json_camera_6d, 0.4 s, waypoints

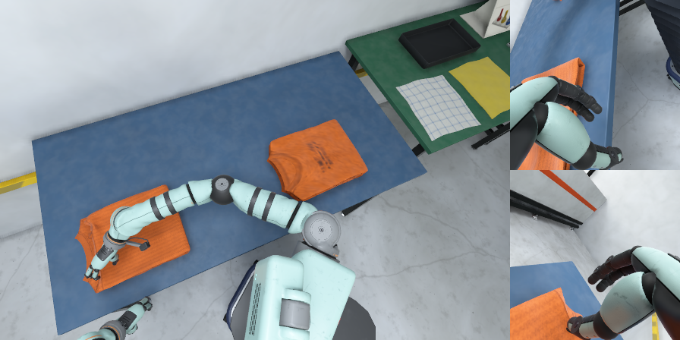R -464 309 837, -29 61 74, -59 49 -64, 44, tips 13 11 104, 18 67 105, 3 68 105. L -334 434 790, -12 52 84, -41 75 -52, 44, tips 13 -11 104, 18 -67 105, 3 -68 105. Base. Camera 1821, 6 -41 -91
{"right": {"position": [-0.464, 0.309, 0.837], "rotation": [0.751, 0.620, -0.226, -0.595, 0.488, -0.638], "gripper": 0.044, "thumb": [0.013, 0.011, 0.104], "index": [0.018, 0.067, 0.105], "middle": [0.003, 0.068, 0.105]}, "left": {"position": [-0.334, 0.434, 0.790], "rotation": [0.902, 0.414, -0.124, -0.414, 0.747, -0.520], "gripper": 0.044, "thumb": [0.013, -0.011, 0.104], "index": [0.018, -0.067, 0.105], "middle": [0.003, -0.068, 0.105]}, "base": [0.000, 0.000, 0.000]}

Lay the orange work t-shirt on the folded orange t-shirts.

{"right": {"position": [-0.464, 0.308, 0.837], "rotation": [0.751, 0.620, -0.226, -0.596, 0.488, -0.638], "gripper": 0.044, "thumb": [0.013, 0.012, 0.104], "index": [0.018, 0.068, 0.105], "middle": [0.003, 0.068, 0.105]}, "left": {"position": [-0.334, 0.432, 0.790], "rotation": [0.902, 0.414, -0.125, -0.415, 0.746, -0.520], "gripper": 0.044, "thumb": [0.013, -0.011, 0.104], "index": [0.018, -0.068, 0.105], "middle": [0.004, -0.068, 0.105]}, "base": [-0.024, -0.051, 0.097]}
